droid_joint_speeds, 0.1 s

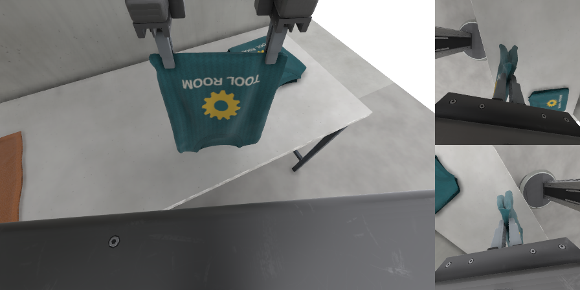R joints 138 20 -108 114 -71 41 -86, 432 -134 1213, 0 0 -100, -100 1 0, 8. L joints 136 11 -104 107 -71 41 97, 434 66 1213, 0 0 -100, 100 -1 0, 8. Torso joints 766. Base. Camera 115 -5 1442, 47 -4 -88, -7 -100 0

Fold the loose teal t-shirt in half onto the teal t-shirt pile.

[0.00, -0.01, 0.00, 0.00, 0.00, 0.00, 0.00, 0.92, 0.00, 0.01, 0.00, 0.01, 0.00, 0.00, 0.00, 0.93, 0.000, 0.000, 0.000, -0.60]
